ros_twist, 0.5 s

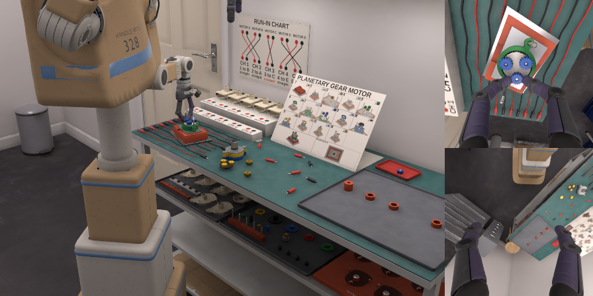R 385 -140 638, 0 0 -100, 0 100 0, 126, tips 0 -74 146, 0 74 147. L 81 608 84, 0 1 -100, -45 -90 -1, 15, tips 0 13 145, 0 -19 147. Base. Camera 529 -1328 809, -14 91 -40, 99 14 -1

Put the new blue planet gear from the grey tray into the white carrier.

right_twist: {linear: {x: 0.000, y: 0.000, z: 0.000}, angular: {x: 0.00, y: 0.00, z: 0.00}}
right_gripper: {position: 0.126}
right_thumb: {thumb_x: 0.000, thumb_y: 0.000, thumb_z: 0.000}
right_index: {index_x: 0.000, index_y: 0.000, index_z: 0.000}
left_twist: {linear: {x: 0.000, y: -0.001, z: 0.036}, angular: {x: 0.00, y: 0.00, z: 0.00}}
left_gripper: {position: 0.071}
left_thumb: {thumb_x: 0.000, thumb_y: 0.059, thumb_z: 0.002}
left_index: {index_x: 0.000, index_y: -0.055, index_z: -0.001}
cmd_vel: {linear: {x: 0.000, y: 0.000}, angular: {z: 0.000}}
